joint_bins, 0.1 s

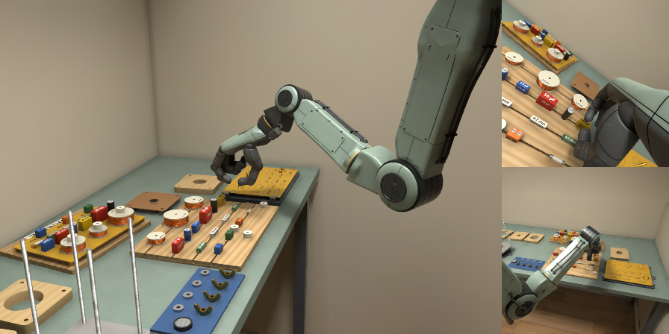R joints 27 6 110 22 -79 -29, 580 -151 81, 10 1 -99, 99 9 10, 5, tips 22 39 128, 24 74 131, 8 52 89, -13 49 80. Torso joints 669. Camera 57 906 503, 39 -87 -30, -91 -41 -1

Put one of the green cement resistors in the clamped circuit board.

128 128 127 128 129 127 12 128 128 128 128 128 128 128 128 128 128 128 128 128
